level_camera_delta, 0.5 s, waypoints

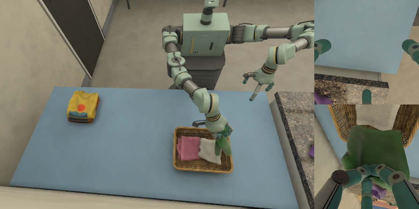R 251 790 268, 38 89 -26, 56 0 83, 4, tips 0 1 145, 3 9 148, -17 10 143. L 480 790 522, -1 100 -7, -51 6 86, 120, tips 0 68 146, 59 -34 146, -59 -34 146. Base. Camera 1835, -6 87 49, 100 7 0

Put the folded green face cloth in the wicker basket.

R513543491501501500534t500529476i464472458m528484480 L500500500500500500501t500500501i500500501m500500501 B500500500
